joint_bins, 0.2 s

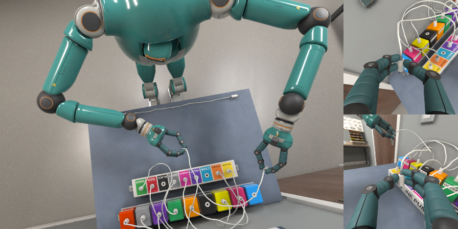R joints 69 58 -72 114 137 21 11, 541 7 151, 61 79 -10, 79 -59 17, 7, tips 0 -11 145, 12 11 146, -12 14 146. L joints 82 85 -66 101 73 -24 83, 668 279 233, 78 -38 -49, -60 -66 -45, 7, tips 0 13 145, 12 -9 146, -12 -12 146. Torso joints 437. Base. Camera 618 -48 992, -26 5 -97, 18 98 0

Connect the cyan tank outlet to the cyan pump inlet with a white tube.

130 103 120 121 140 173 112 0 128 128 128 128 128 128 128 128 128 118 114 136 113 109 146 150 0 128 128 128 128 128 128 128 128 128 129 128 128 128
